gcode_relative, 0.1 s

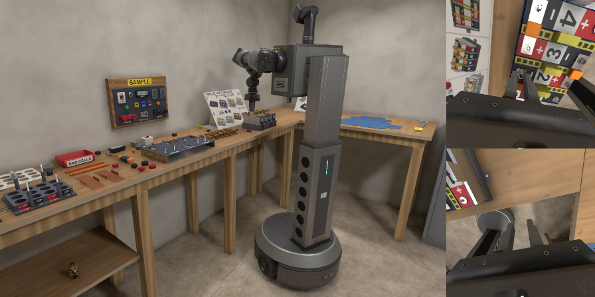R 501 -290 1033, 0 0 -100, 38 -92 0, 27. L 572 9 980, 0 0 -100, -93 -38 0, 14. Base. Camera -1140 1154 1321, 84 -44 -30, -46 -89 0

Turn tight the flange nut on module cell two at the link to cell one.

T2 G91 G1 X-0.4 Y-0.1 Z0.6 A0.0 B0.0 C12.8 S14.1
